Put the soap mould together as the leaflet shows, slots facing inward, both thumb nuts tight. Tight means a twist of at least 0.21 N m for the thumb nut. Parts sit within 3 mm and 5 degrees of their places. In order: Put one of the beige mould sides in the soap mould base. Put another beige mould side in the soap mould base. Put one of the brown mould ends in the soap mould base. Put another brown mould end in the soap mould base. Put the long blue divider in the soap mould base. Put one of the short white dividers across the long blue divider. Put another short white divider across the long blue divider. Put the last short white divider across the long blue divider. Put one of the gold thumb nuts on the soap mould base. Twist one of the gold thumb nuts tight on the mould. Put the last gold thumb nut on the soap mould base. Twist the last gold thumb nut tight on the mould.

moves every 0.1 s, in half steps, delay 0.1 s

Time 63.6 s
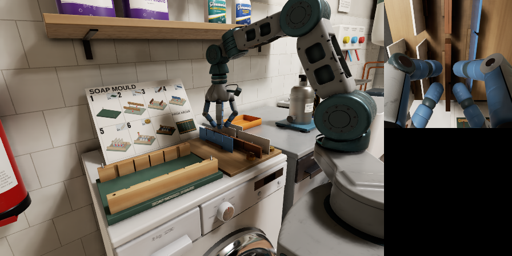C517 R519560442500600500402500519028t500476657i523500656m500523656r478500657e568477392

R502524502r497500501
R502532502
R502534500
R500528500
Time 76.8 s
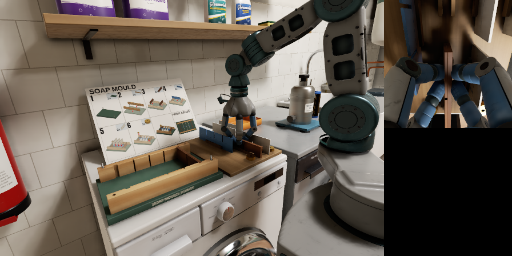C517 R533569422500600500598500481012t500484656i516500656m500516657r484500656e581472379

R500488500t500523485m500465473
R500476500
R500460498
R496446498500498500500
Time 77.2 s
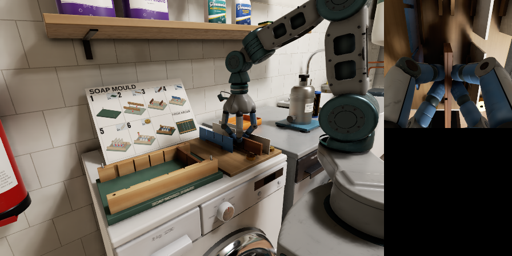C517 R533566422500600500598500481012t500484656i516500656m500515657r484500656e582471378

R490438493500490500500
R481438487500480500500
R471448478500470500500
R460462470500460498500
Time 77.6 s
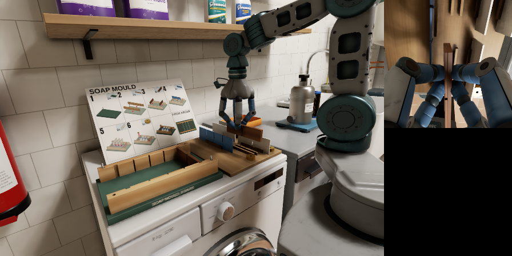C517 R529551419499600500600501495012t500484656i516500656m500515657r484500656e584471374

R452478465500450498500
R443492459500442500500
R435498454500434500500
R429500448500428500500
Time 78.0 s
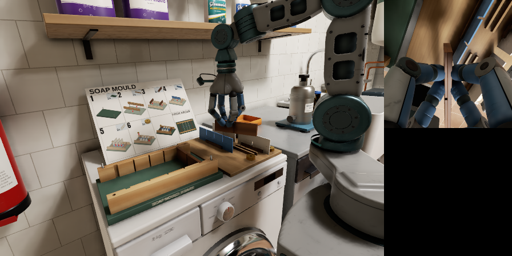C517 R517548410500600501593500537012t500484656i516500656m500515657r484500656e579471375

R424500445500422500500
R422500441500418500500
R418500439500416500500
R416500437500412500500
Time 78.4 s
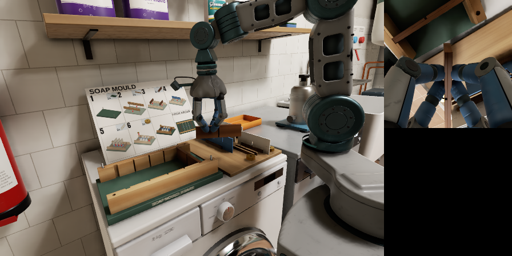C517 R503548399500600501562499578012t500484656i516500656m500515657r484500656e572471375

R414500437500410500500
R414500437500410500500e432514498
R414500435500412500500
R418500437500412500500
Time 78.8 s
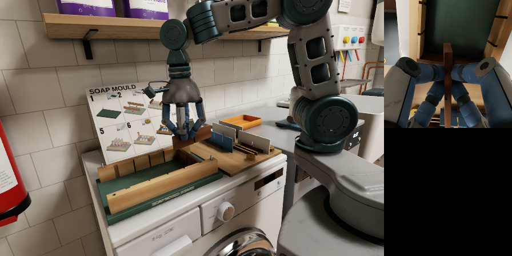C517 R484548386500600501500499600012t500484656i516500656m500515657r484500656e557473375

R418500439500414502500
R420502443500418502500
R427500446500422500500
R429500448500426500500
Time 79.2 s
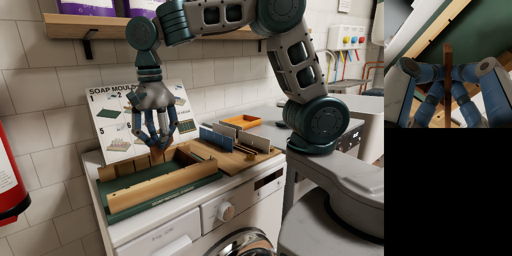C517 R465549371500600501435499576012t500484656i516500656m500515657r484500656e537477370

R435500452500434500500t500522486i466499475m500464472r536499473
R445500457500442500500
R452506463500450502500
R460514470500458502500
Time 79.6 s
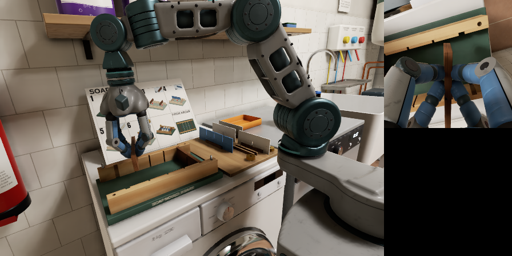C517 R452549362500600501408500540012t500484656i516500656m500515657r484500656e524481366

R471522478502468502500
R479528485502478500500
R490526493500488500500
R498518498
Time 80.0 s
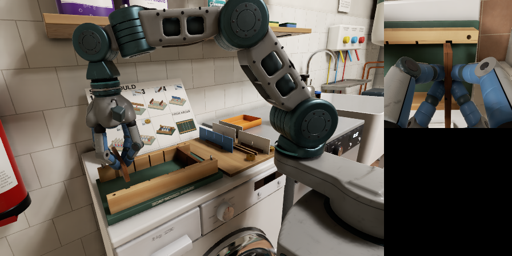C517 R447554358500600501403500523012t500484656i516500656m500515657r484500656e519484364

R502508500
hold
hold
hold
hold
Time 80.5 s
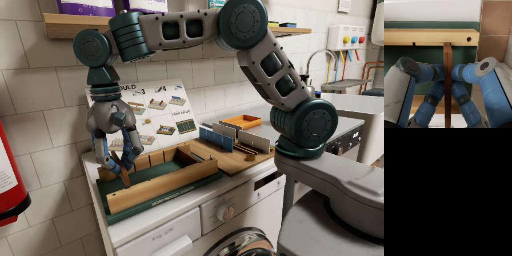C517 R447556358499600501403499523012t500484656i516500656m500515657r484500656e519484364

R500500500
R500502502498500504500
R500502504496500508500
R500504504497500510500
R500508500
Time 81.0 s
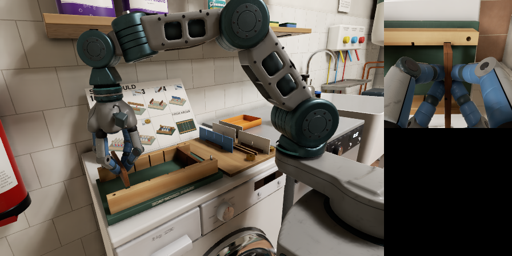C517 R447556359496600500403496523012t500484656i516500656m500515657r484500656e522483365

R500512500
R500514500
R502510500t500522487i466499475m499464471r536499473
Ri466499475r536499473
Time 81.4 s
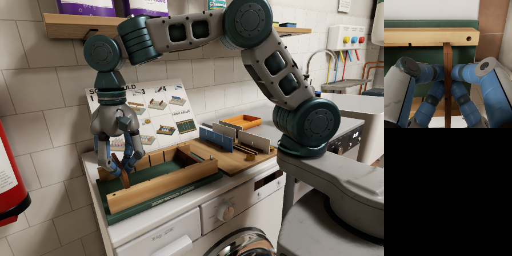C517 R447559359494600499403494523012t500484656i516500656m500515657r484500656e522483365

R500500500i466499475r536499473
Ri466499475r536499474
Ri466499475r536499474
R500504500i466499475r536499473
R500512500i466499475m499464471r536499473
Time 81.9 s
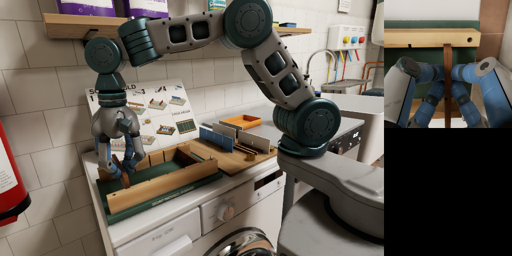C517 R447559359494600499403494523012t500484656i516500656m500515656r484500656e522483365

R500522500i466499475m499464471r536499473
R500532500500500498500i466498475m499464471r536498473e494514502
R500532500i466498475m499464471r536498473
R500526502i466498475m499464471r536498473
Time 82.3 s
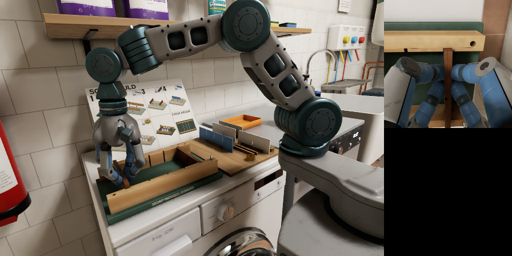C517 R447565359495600499403495523012t500484656i516500656m500515656r484500656e521485366

R502518500i466498475m499464471r536498473
Ri466498475m499464471r536498473
Ri466498475m499464471r536498473
Ri466498475m499464471r536498473
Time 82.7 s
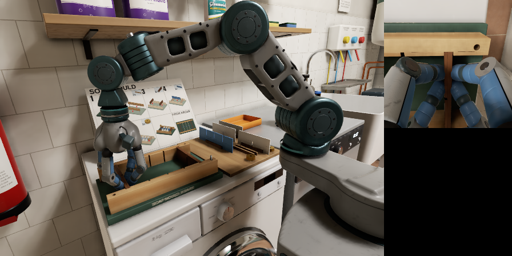C517 R447567359495600499403495523014t500483656i516500656m500516657r483500657e521486366

Ri466498475m499464471r536498473
R500502500t500511494i481499489m500480487r520499488
Rt500500499i499500500m500499500r499500500
Rt500498500i502500500m500502500r498500500
Rt500496500i504500500m500504500r496500500
Rt500491501i509500500m500510500r491500500
Rt500489501i511500500m500511500r490500500
Rt500492501i509500501r491500500
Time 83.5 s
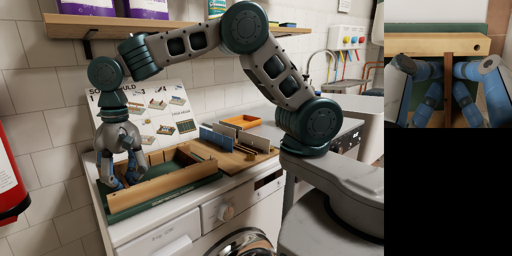C517 R447568359495600499403495523026t500477656i522500656m500522657r477500657e521486366

Rt500497501i504500501m500504501r496500501
R500494500
R500484500
R500470502m500499500r501500500
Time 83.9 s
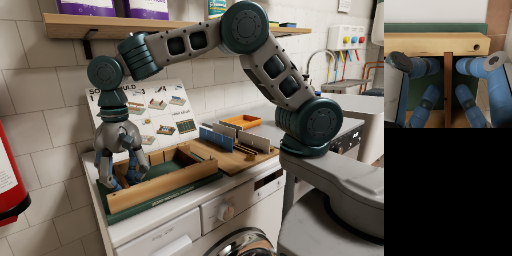C517 R447566359495600499403495523038t500472658i528500657m500529658r471500658e521485366

R502456502
R510450507500500502500
R521448517500500508500
R536458530503500512500
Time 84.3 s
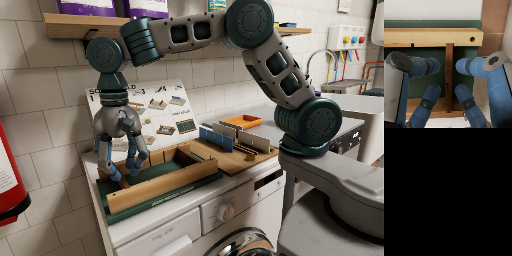C517 R449558360493600499403494523037t500472658i528500657m500528658r472500658e523483366

R551472541503500516500
R563486550505498518500
R574494560505498520500
R580498565505500518500
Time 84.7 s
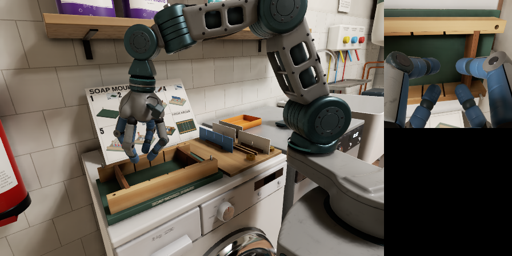C517 R462552371479598502405479521037t500472658i528500657m500528658r472500658e547475371

R587498571507500518500
R591500575507500514500
R597500578509500511500
R595500580508500507500
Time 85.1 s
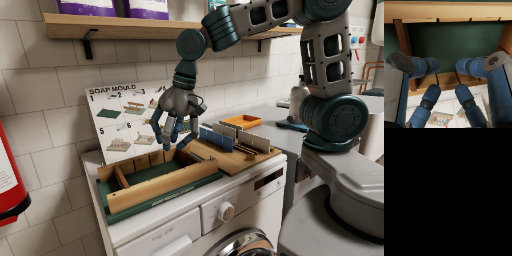C517 R481552387467594508408466520037t500472658i528500657m500528658r472500658e571471373

R595500578508502502500
R593500576510502497500
R589500575510502495500
R585500571509502491500
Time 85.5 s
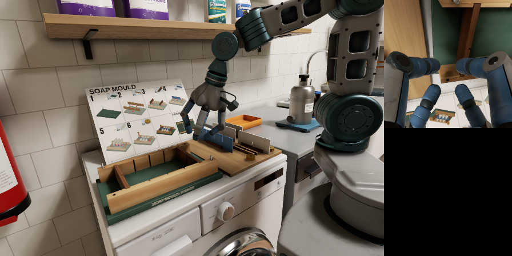C517 R501552404467593515408465518037t500472658i528500657m500528658r472500658e588470372

R578500565509502487500
R568504558509502487500
R557512549507502488500
R544520539505502490500
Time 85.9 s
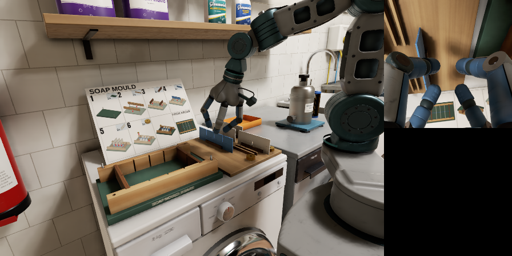C517 R515553416474594520406470517037t500472658i528500657m500528658r472500658e593470370

R532528528505502492500
R521528517504502494500
R508520507
R502514502
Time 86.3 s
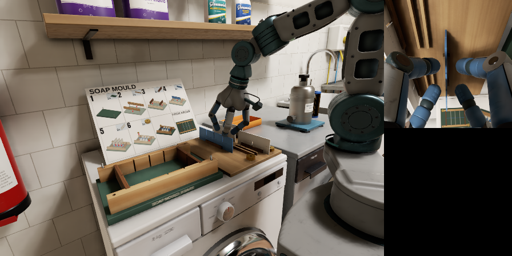C517 R521558421479595523405475517037t500472658i528500657m500528658r472500658e592470370

hold
hold
hold
R500508500t500505500i495500500m500495500r505500500
R498520500502500498500
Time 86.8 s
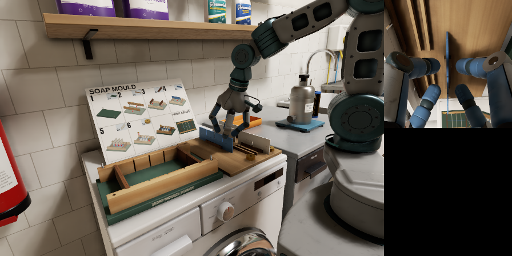C517 R521560421479595523405475517037t500472658i528500657m500528658r472500658e591470371

R498528500
R498528500t500505498i494500497m500493497r507500497
R500522500t500501500i499500500m500499500r501500500
R500512500
